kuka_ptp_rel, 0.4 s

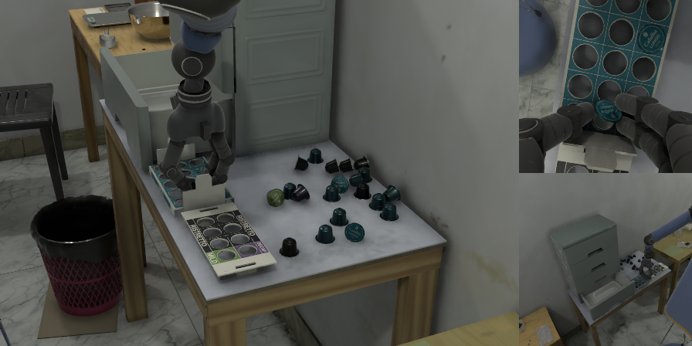R joints 80 46 -108 115 -63 -16 150, 616 -192 44, 2 12 -99, 100 9 4, 24, tips 0 -24 176, 15 20 177, -15 24 179. Torso joints 788. Base. Camera 224 -1342 695, 37 81 -46, 91 -42 0

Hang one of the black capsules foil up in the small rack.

PTP_REL {A1 1.18, A2 0.19, A3 0.75, A4 0.74, A5 -1.27, A6 1.04, A7 -0.39}
GRIP(49.4)
SET_thumb({thumb_x 0.0, thumb_y -11.0, thumb_z 0.0})
SET_index({index_x 0.0, index_y 11.7, index_z 1.1})
SET_middle({middle_x 0.0, middle_y 9.8, middle_z 0.0})
